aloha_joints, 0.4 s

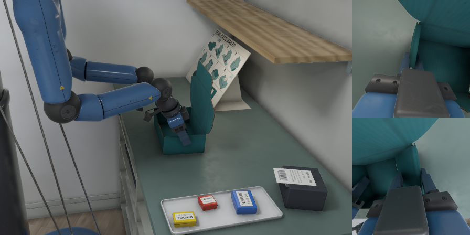R joints -20 0 94 -2 -67 26, 515 -70 62, 45 12 -89, -7 -98 -16, 51. L joints -12 -3 88 -6 -52 11, 531 139 28, 57 -3 -82, -6 -100 0, 13. Torso joints 832. Base. Camera 159 -1195 735, 24 86 -45, 97 -25 5
[-0.206, -0.047, 1.543, -0.104, -0.901, 0.186, 0.14, -0.343, 0.004, 1.639, -0.042, -1.167, 0.457, 0.54, 0.832, 0.000, 0.000, 0.000]

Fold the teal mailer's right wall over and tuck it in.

[-0.204, -0.045, 1.520, -0.105, -0.877, 0.187, 0.04, -0.439, -0.016, 1.535, -0.292, -0.979, 0.619, 0.30, 0.831, 0.000, 0.000, 0.000]
